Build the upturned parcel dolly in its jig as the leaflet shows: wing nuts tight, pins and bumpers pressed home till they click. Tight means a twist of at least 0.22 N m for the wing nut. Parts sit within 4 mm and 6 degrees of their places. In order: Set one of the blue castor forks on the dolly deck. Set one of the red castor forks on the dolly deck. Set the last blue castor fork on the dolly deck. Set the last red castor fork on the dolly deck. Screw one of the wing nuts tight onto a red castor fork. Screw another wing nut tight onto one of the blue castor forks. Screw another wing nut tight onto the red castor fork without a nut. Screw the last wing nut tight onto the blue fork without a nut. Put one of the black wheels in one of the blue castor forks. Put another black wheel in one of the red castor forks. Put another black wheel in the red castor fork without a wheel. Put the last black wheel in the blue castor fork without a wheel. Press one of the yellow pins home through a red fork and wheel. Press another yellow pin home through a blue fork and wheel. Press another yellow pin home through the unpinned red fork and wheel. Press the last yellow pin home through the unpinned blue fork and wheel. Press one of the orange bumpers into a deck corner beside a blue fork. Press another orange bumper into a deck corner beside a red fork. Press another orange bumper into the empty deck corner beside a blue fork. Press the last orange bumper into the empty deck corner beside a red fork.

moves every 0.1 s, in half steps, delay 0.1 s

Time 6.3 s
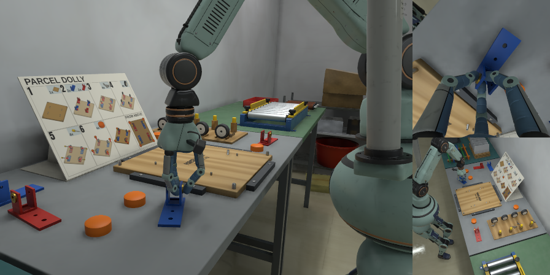C514 R487568408500600499400500501006t500488647i508507646m491507645e538437426

Rt500537470i466476460m535476460
Rt500535472i465476459m535476459
R501500502t500533473
R506498505500510500500
R512494511500522500500
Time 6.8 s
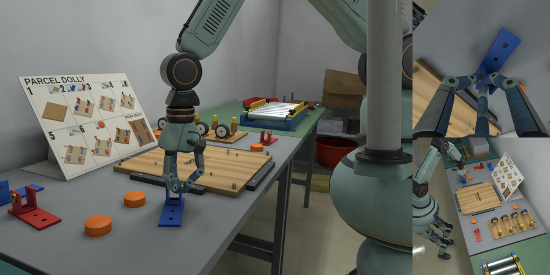C514 R488568408500600499400500502001t500492644i505507644m496507644e538437426

R519488521500540500500
R528482531500560500500t500532474
R535476540501576502500
R540474544502586501500
R541476546501588502500
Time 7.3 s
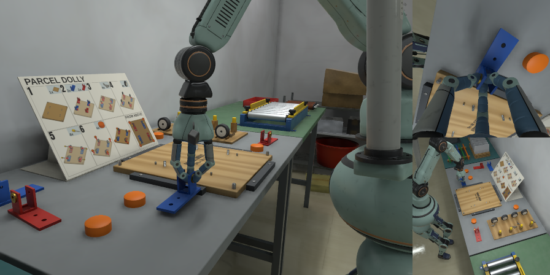C514 R495563416499600500415499552000t500492644i505507644m496507644e543431430

R541476546501590502500
R541474546501590502500
R541474546499590502500
R540478544499588502500
R540480542499588502500
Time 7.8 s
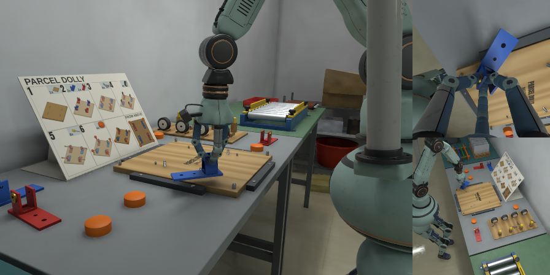C514 R506557429497600501482499598000t500492644i505507644m496507644e554423437

R534490536499578502500
R525498528501566502500
R513506517501544502500
R506508507500526500500
R503506503500512500500
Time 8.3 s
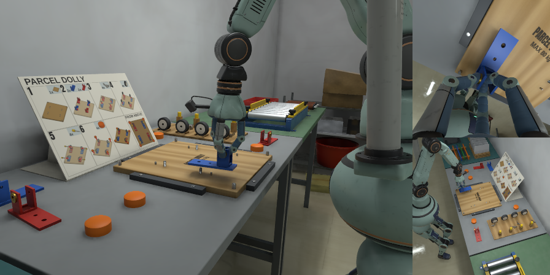C514 R513556437496600502540500592000t500492644i505507644m496507644e560419441

hold
hold
hold
hold
R499502498504502499500
R499506498508504500500
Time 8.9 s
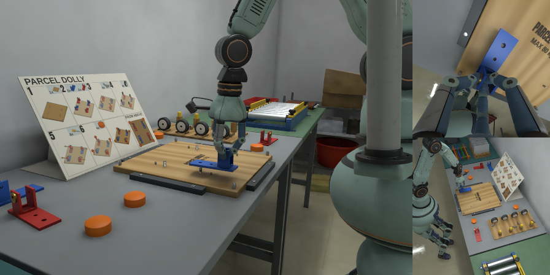C514 R513557437496600502543500590000t500492644i505507644m496507644e560419441

R499508498508504500500
R499510498
R500510500
R500508500
R500508500
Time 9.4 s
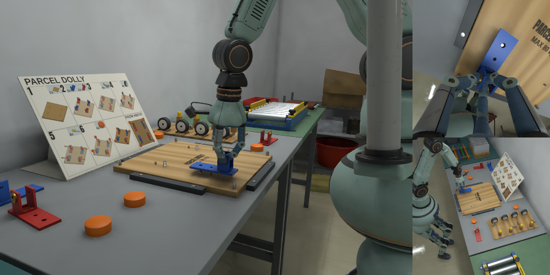C514 R512559437496600507545496589000t500492644i505507644m496507644e557421439

R500508500
R500510500
R500510500
R500508500
R500508500
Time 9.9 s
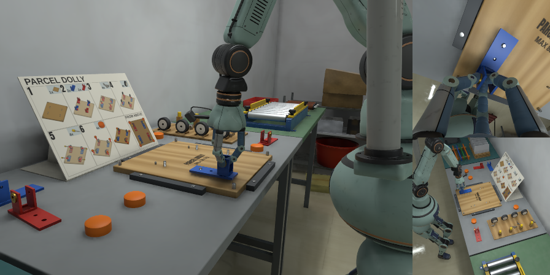C514 R512562437496600507545496589000t500492644i505507644m496507644e555422440

R500508500
R500508500
R500506500
R500498500t500532475
hold
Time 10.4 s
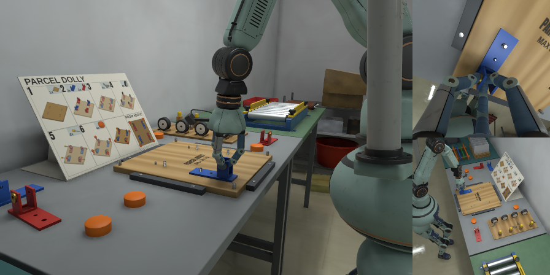C514 R512563437496600507545496589000t500493644i505507644m496507644e553423440

R500500500
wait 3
Rt500524484i472481474m527481474
R499500498t500507496i491494494m509494494
Rt500499500i501500500m499500500
R500498500t500497500i503501500m498501500
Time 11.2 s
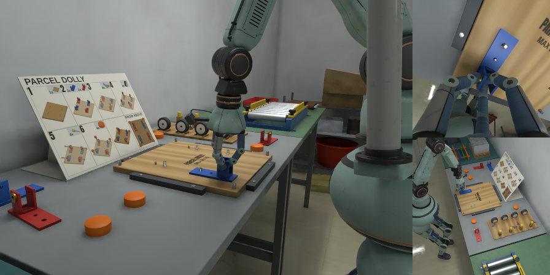C514 R512563437496600507545496589003t500491645i506508645m495508644e554423439

R498486501t500495500i504502500m495502500
R497472503500502500500t500498500i502499500m497499500
R487460512500508500500t500491501i509503501m490503501
R473458529498514499500t500491501i509502501m491502501
R453468552496522499500i508502501m492502501
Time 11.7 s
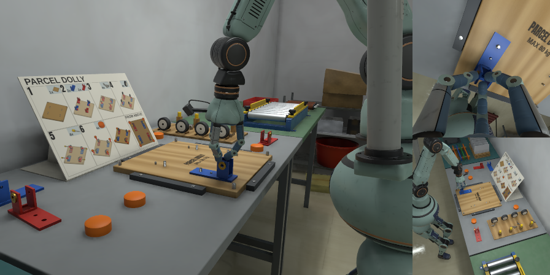C514 R510557439497600507549496587017t500483646i513510645m487510645e557421440

R434484572496532499500i505501501m495501501
R419504587496538499500m497500501
R413516593496540499500t500499501
R419518587496538499500
R432516572496532499500i501500500
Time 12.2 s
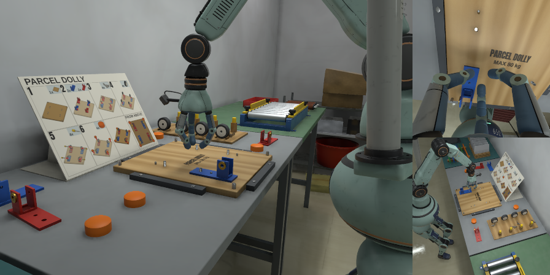C514 R491555459499600502574499567029t500477646i519512646m481511646e551427449

R453512552498522499500
R470508534500514500500
R486504515
R495500504501502502500
hold
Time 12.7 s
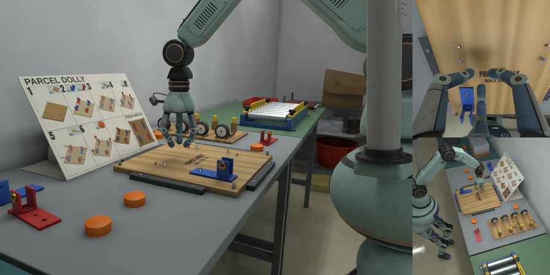C514 R481558470500600500583500555030t500477647i520512647m481511646e543436455

R502500499
hold
B501503503
B502507508
B503512513
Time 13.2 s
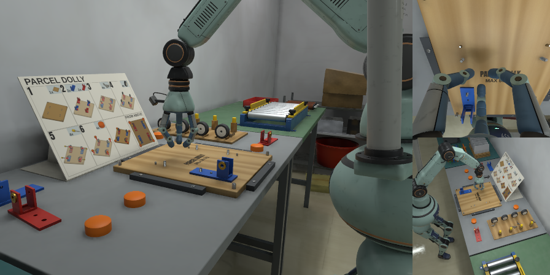C514 R481558468500600500583500556030t500477647i520512647m481511646e543436455

B504518518
B505522523
B505526528
B506530531
B507533534
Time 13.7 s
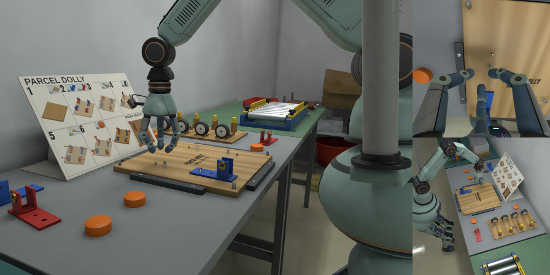C514 R468558452500600500578500562030t500477647i520512647m481511646e533436445

B507535537
B507536538
B507536539
B508536539
B508536537
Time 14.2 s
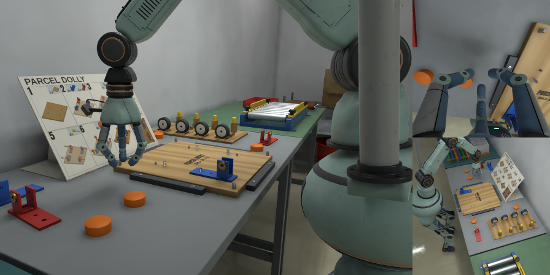C514 R450558422500600500568500573030t500477647i520512647m481511646e515436425

B507535536
B506532534
B506529531
B506526527
B505521523
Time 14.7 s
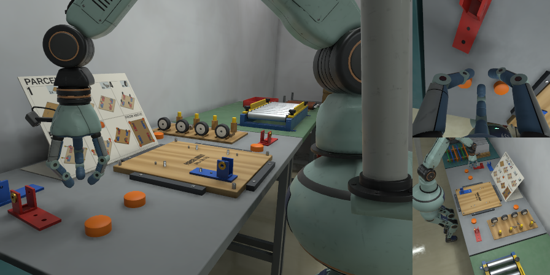C514 R437558393500600500558500581030t500477647i520512647m481511646e501436404

B504517518
B502512513
B501506507
hold
hold
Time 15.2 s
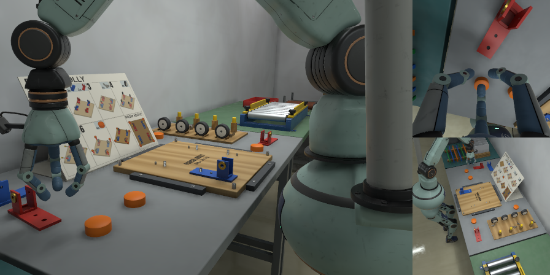C514 R433558381500600500554500584030t500477647i520512647m481511646e496436393

hold
hold
R487500504
R469500514
R443502527
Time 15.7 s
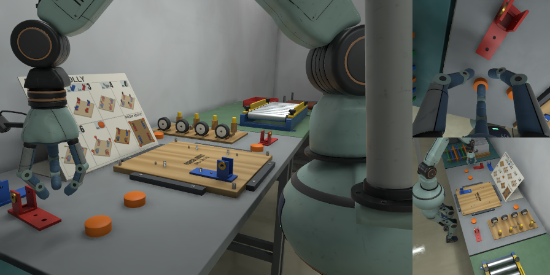C514 R431558383500600500554500584030t500477647i520512647m481511646e496436394

R419500537
R410500539
R411500539
R436502530
R460502520
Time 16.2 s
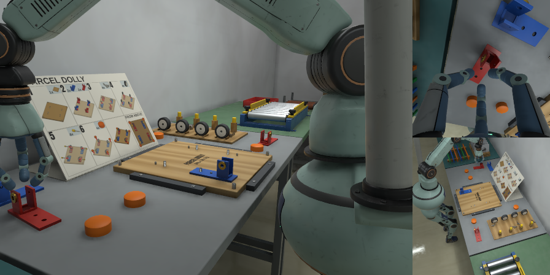C514 R410558392501600500554500584030t500477647i520512647m481511646e486450397

R481500508
hold
hold
hold
hold
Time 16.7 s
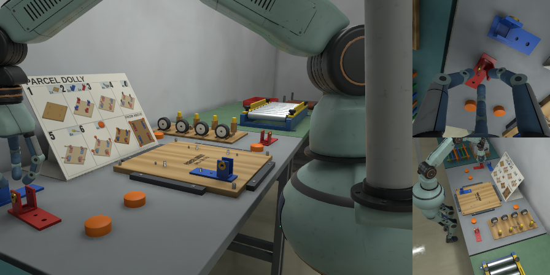C514 R406558394500600500554500584030t500477647i520512647m481511646e483454398

R498506501
R498514501
R498526501500502500500
R496534501t500506500i496497500m504498500
R498534501
R500528500t500506500i496497500m504498500
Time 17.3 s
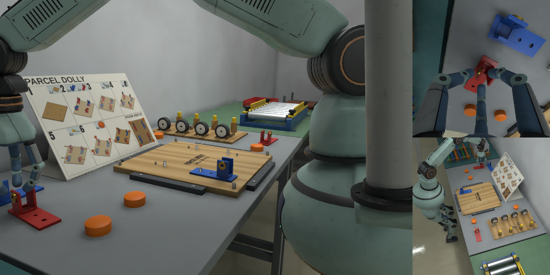C514 R406563394500600500555500584028t500478647i519511647m481511646e481457398

R500520500t500506500i496498500m504497500
R500512500t500506500i496498500m504497500
Rt500506500i495498500m504497500
R500502500t500501500i495497500m504497500
Rt500500499i495497500m500500499
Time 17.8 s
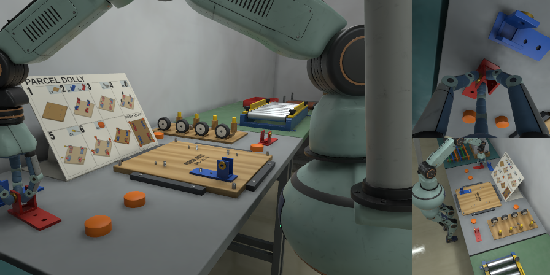C514 R406567394500600500555500584013t500487647i513508647m487508647e480460398

Ri495496500m499500500
Ri494496499
Ri494495499
Rt500508496i490493493m509494495
Rt500523486i474483477m527484480
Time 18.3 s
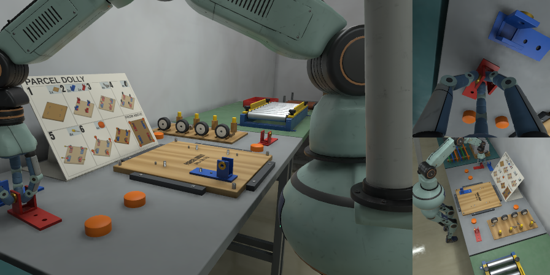C514 R406568394500600500555500584011t500486647i508506648m487508647e480460398

R501500502t500535475i463477459m538478463
R508498512t500535473i464476456m536478461
R516494525500498500500t500533475i465476458
R530490545t500532475i465476457m536478461
R542486565499498498500i466475456m537478459
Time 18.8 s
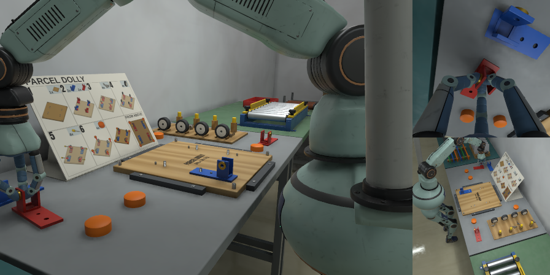C514 R407567396500600500554500584000t500491644i501506644m492506644e481458399

R556480582499496498500
R563478592499494498500
R566476597499494498500
R566478595499494496500
R566480595499494496500
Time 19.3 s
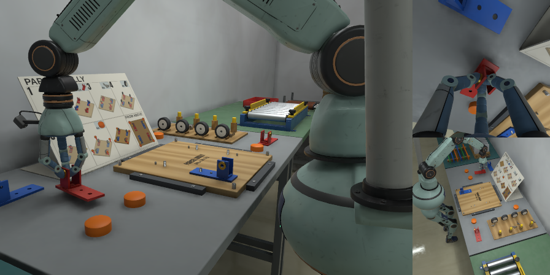C514 R422562419501600499551500586000t500491644i501505644m492506644e490446411

R564480596
R567478599499496498500
R566478597499494496500
R565480598501494496500
R563484592501496498500
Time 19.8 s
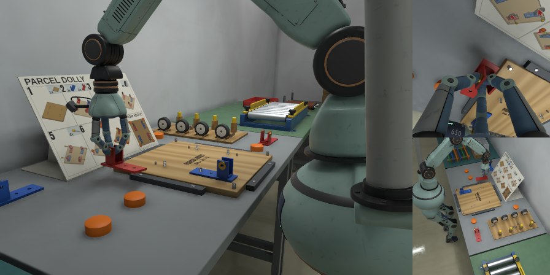C514 R440557445502600498547501588000t500491644i501505644m492506644e500437423

R552490576499496498500
R544498562499496498500
R527508540
R515510521501498498500
R504506507
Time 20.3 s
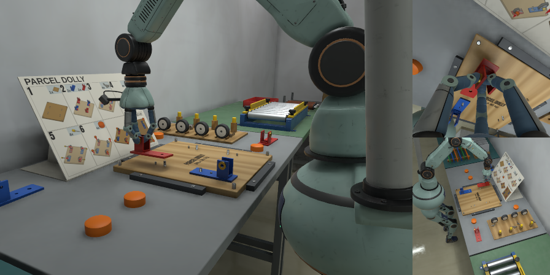C514 R453555465504600497544501590000t500491644i501505644m492506644e506435432

hold
hold
hold
hold
R500500500502498499500
R500502500506496500500
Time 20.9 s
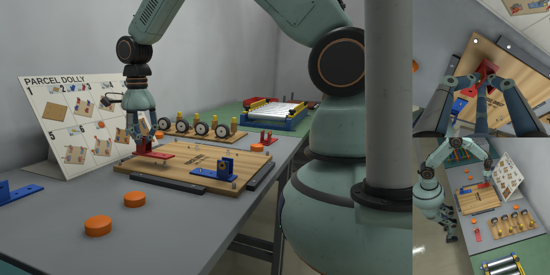C514 R454556466505600498543500590000t500491644i501505644m492506644e506436432

R499504498508494500500
R498504499510494499500
R499506498508496500500
R500506500
R500508500
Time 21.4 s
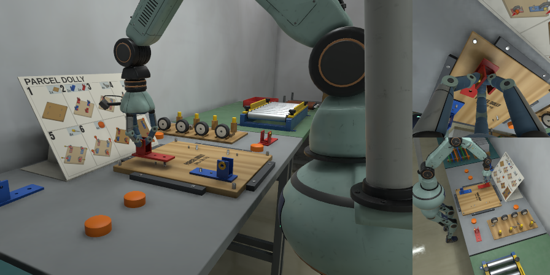C514 R454558466504600506539493592000t500491644i501505644m492506644e505436430

R500510500
R500510500
R500508500
R500508500
R500508500
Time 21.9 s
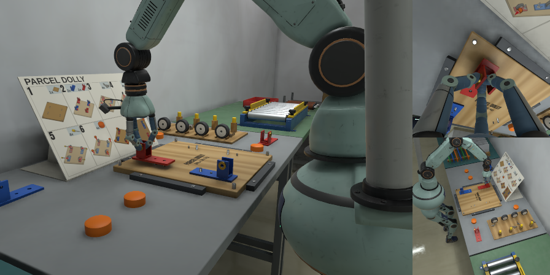C514 R454561466504600506539493592000t500491644i501505644m492506644e504437431

R500508500
R500508500
R500510500
R500510500
R500506500
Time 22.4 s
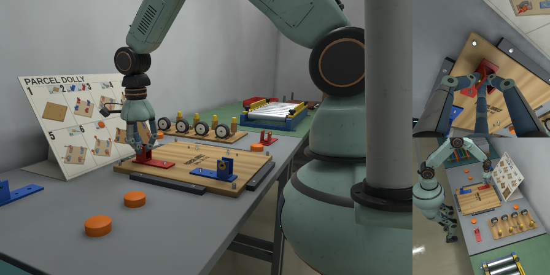C514 R454563466504600505539493592000t500491644i501506644m492506644e503438432

R500500500
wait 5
R501500502t500523484i473480472m529483474
Rt500507496i491493493m510494494
Rt500499500i501501500m499500500
R500496500t500497500i503501500m498501500
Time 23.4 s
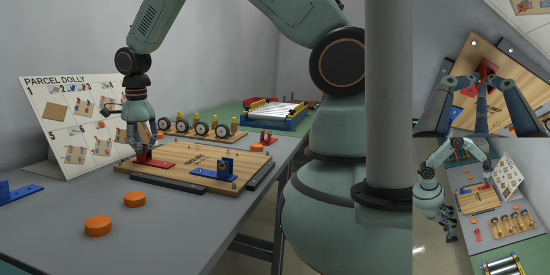C514 R454563466504600505539493592002t500490644i502506645m491506645e503438432

R499486498t500495500i505502500m496502500
R497472497500498500500t500498500i506501500m499500500
R486458488498490501500t500491501i513505501m493503501
R472454475498478499500t500490501i513504501m493503501
R451464454498464499500t500494501i510502501m493503501
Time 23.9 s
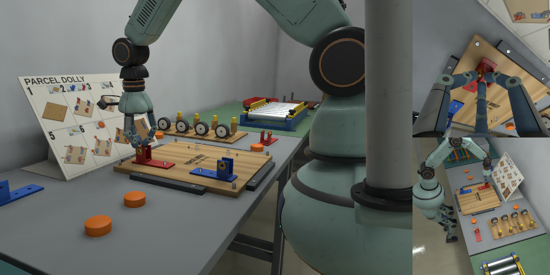C514 R451556464504600505534494594018t500481645i512510645m486509645e505436430

R431480435498452499500t500498501
R414494421496442499500i502500501
R408506415496436499500
R405510412496434499500
R405512412494436500500
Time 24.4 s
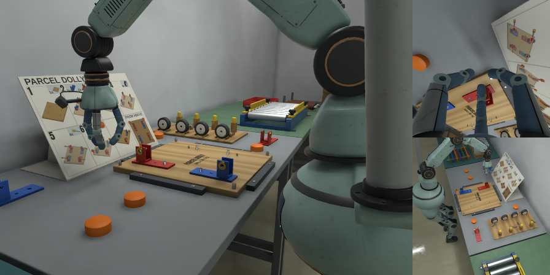C514 R431553444503600504483497599030t500477647i520512647m481511646e498439422

R405512413494436502500
R405510413496436501500
R402510410496434501500
R405512413497436503500
R416512423497444503500
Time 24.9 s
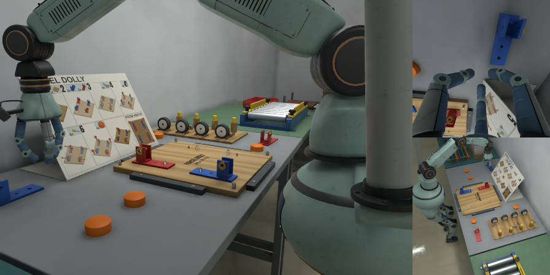C514 R404556420502600502429500571030t500477647i520512647m481511646e484456411

R429508436497452503500
R446506453497464503500
R466504470499478502500
R483500486
R495500497
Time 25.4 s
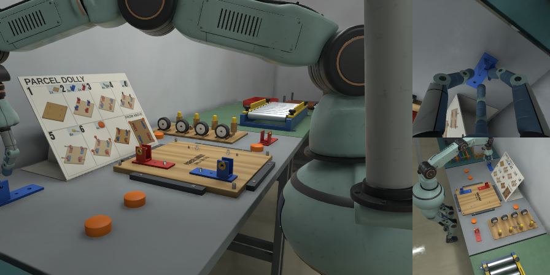C514 R390558406501600500409500542030t500477647i520512647m481511646e475475403

hold
hold
hold
R500506500
R500514500
R500526500
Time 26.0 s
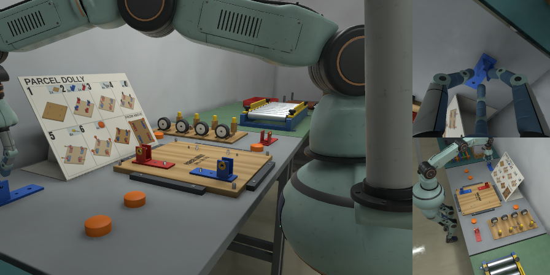C514 R390558406500600500410500543030t500477647i520512647m481511646e474476403

R498534499t500505500i496497500m503498500
R499536498498500501500
R500532500t500505500i496497500m504498500
R501520502t500505500i495497500m504498500
R500510500t500505500i495497500m504498500
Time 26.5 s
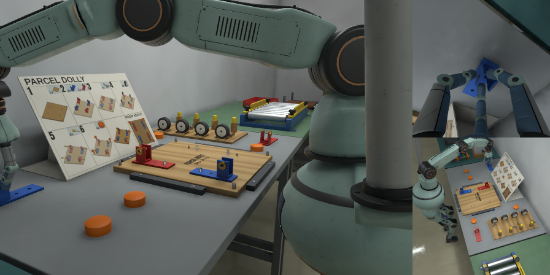C514 R390566406500600499410500543021t500482647i516509647m483510646e473481403

Rt500505500i495497500m504498500
R500502500t500505500i495497500m504498500
Rt500505500i495497499m504498500
Rt500500499i499499499m504497500
Rt500499499m504497500
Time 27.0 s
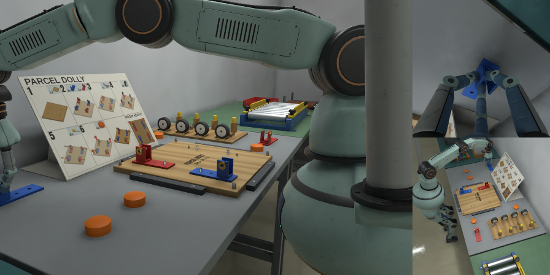C514 R390568406500600499410500543009t500488647i510506647m489507647e473481403

Rm504497500
Rm505497500
Rm505496499
R500498500t500514493i483490489m518489487
R506490507500504500500t500528482i468481472m532481469
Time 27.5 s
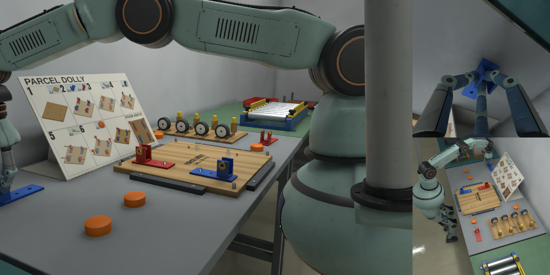C514 R390568406500600499410500543007t500486647i510506646m493505648e473481403

R515476514500508500500t500536471i461477455m538477451
R528454523500516500500i462478457m537477453
R541436532500524500500t500534473
R553422545499530498500
R560422553499534498500
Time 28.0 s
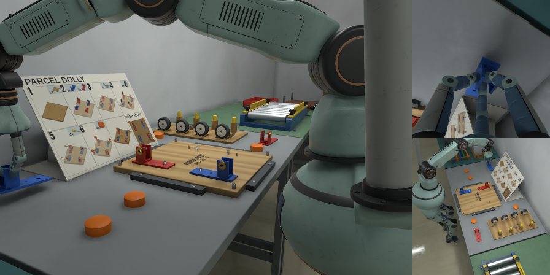C514 R395559411499600499415500553000t500490644i506504644m497504645e478467406

R565434564499536498500
R568454574499536496500
R571474585499536496500
R571490592501534498500
R572498595501534498500
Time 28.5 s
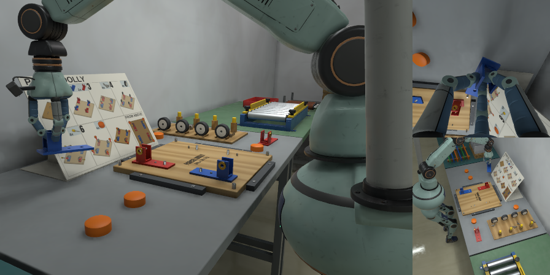C514 R413544429501600498437502578000t500490644i506504644m497504645e490446415

R574500595501536498500
R575500597501536498500
R573498597501536498500
R572498595499536498500
R575498597501536498500
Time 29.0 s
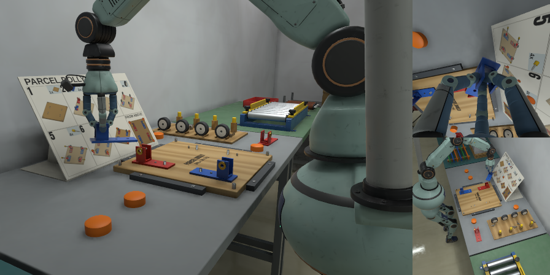C514 R433544456501600498467502594000t500490644i506504644m497504645e501438426

R575500597501536496500
R572500593501534496500
R573500597501534498500
R575500597501536498500
R575498597503536497500
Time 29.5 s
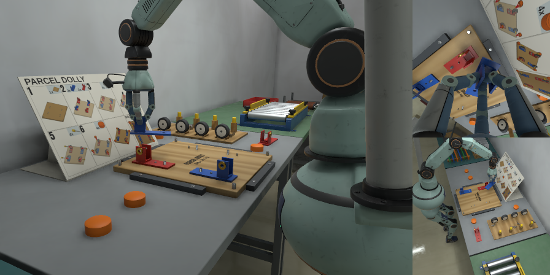C514 R453544482503600497500503600000t500490644i506504644m497504645e509436438

R572500595503536497500
R566512587501534498500
R558526575501532498500
R541538553501528498500
R527546534501522498500
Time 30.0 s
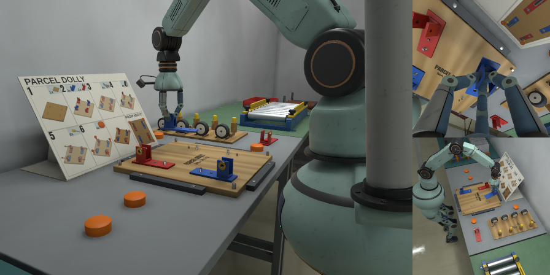C514 R471547507504600497532502595000t500490644i506504644m497504645e516440450

R511544516502512499500
R504534505502506499500
R500516500
hold
hold
